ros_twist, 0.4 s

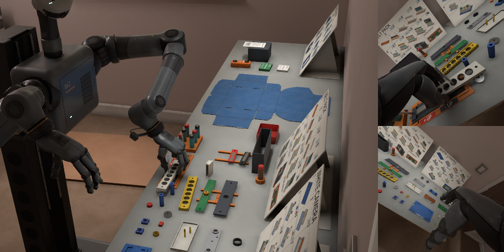R 382 -472 1109, 0 0 -100, 100 0 0, 96, tips 17 -13 122, 29 106 123, 6 107 125, -18 107 121. L 471 -31 874, 1 -1 -100, -100 -3 -1, 26, tips 17 -25 124, 25 -67 125, 6 -68 125, -13 -40 64. Base. Camera 983 -1344 1789, -29 83 -47, 95 31 -3

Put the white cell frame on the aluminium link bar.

right_twist: {linear: {x: 0.000, y: 0.000, z: 0.000}, angular: {x: 0.00, y: 0.00, z: 0.00}}
right_gripper: {position: 0.096}
right_thumb: {thumb_x: 0.000, thumb_y: 0.000, thumb_z: 0.000}
right_index: {index_x: 0.000, index_y: 0.000, index_z: 0.000}
right_middle: {middle_x: 0.000, middle_y: 0.000, middle_z: 0.000}
right_ring: {ring_x: 0.000, ring_y: 0.000, ring_z: 0.000}
left_twist: {linear: {x: 0.001, y: -0.001, z: 0.152}, angular: {x: 0.00, y: 0.00, z: 0.00}}
left_gripper: {position: 0.012}
left_thumb: {thumb_x: 0.000, thumb_y: 0.000, thumb_z: 0.000}
left_index: {index_x: 0.000, index_y: 0.004, index_z: -0.003}
left_middle: {middle_x: 0.000, middle_y: 0.003, middle_z: -0.001}
left_ring: {ring_x: 0.000, ring_y: 0.000, ring_z: -0.007}
cmd_vel: {linear: {x: 0.000, y: 0.000}, angular: {z: 0.000}}
